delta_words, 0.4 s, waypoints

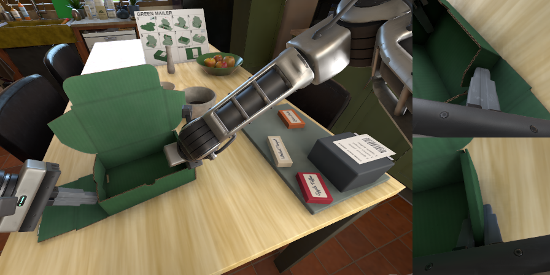R -66 378 340, -27 81 53, 89 0 45, 9. L -250 350 192, 63 71 32, -38 64 -67, 0. Base. Head -15 42. Camera 398, 0 67 74, 100 0 0

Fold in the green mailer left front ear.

R near 1 ccw 1 close 9 L right 47 away 13 tipaway 0 open 1 B500500500
